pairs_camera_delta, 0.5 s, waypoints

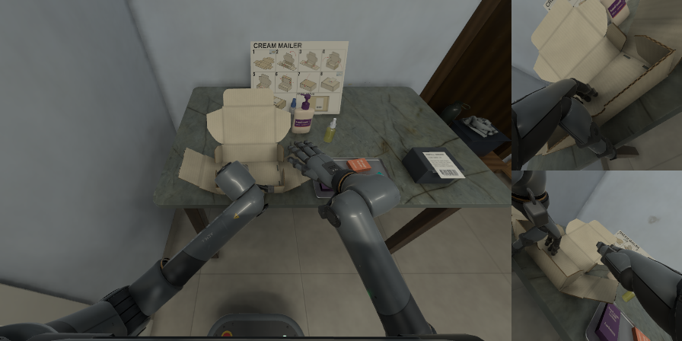R 147 22 607, -15 32 94, -35 -90 25, 28, tips 58 103 74, 33 143 97, 6 153 101, -22 145 97. L -49 59 692, -7 62 78, 2 78 -62, 96, tips 17 13 121, 29 -106 123, 6 -107 124, -18 -107 121. Base. Head 0 50. Camera 1333, 0 -64 -77

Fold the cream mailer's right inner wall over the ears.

R: position x=+0 y=+0 z=+0 grip=-1 thumb thumb_x=+0 thumb_y=+0 thumb_z=+0 index index_x=+0 index_y=+0 index_z=+0 middle middle_x=+0 middle_y=+1 middle_z=+0 ring ring_x=+0 ring_y=+0 ring_z=+0 | L: position x=-1 y=-3 z=+3 rotation rx=-0.2 ry=+0.0 rz=+0.0 grip=-19 thumb thumb_x=-1 thumb_y=-8 thumb_z=+2 index index_x=-1 index_y=+18 index_z=+2 middle middle_x=+0 middle_y=+19 middle_z=+0 ring ring_x=+2 ring_y=+19 ring_z=+0 | base forward=+0 left=+0 turn_left=+0.0 | head pan=+0.0 tilt=-0.1
